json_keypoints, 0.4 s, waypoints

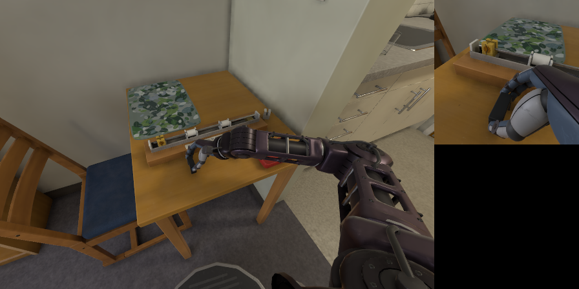R 455 -28 782, -9 57 -82, 99 15 0, 37, tips 13 16 104, 20 66 105, 5 66 105, -9 35 48, -18 35 43. Base. Head -15 47. Camera 128 -22 1207, 66 -17 -73, -26 -97 0
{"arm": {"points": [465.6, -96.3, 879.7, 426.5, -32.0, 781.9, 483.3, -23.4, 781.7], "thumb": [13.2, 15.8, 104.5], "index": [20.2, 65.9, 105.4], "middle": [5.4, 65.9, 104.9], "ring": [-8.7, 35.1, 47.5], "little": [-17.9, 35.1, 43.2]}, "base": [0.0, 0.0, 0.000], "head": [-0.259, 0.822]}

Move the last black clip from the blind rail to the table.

{"arm": {"points": [465.7, -96.1, 879.7, 432.8, -31.2, 781.6, 477.5, -24.3, 781.6], "thumb": [13.7, 14.7, 104.5], "index": [20.2, 66.5, 105.4], "middle": [5.4, 66.6, 105.0], "ring": [-8.0, 34.4, 48.1], "little": [-17.6, 35.1, 43.1]}, "base": [-0.2, 0.5, 0.000], "head": [-0.254, 0.823]}
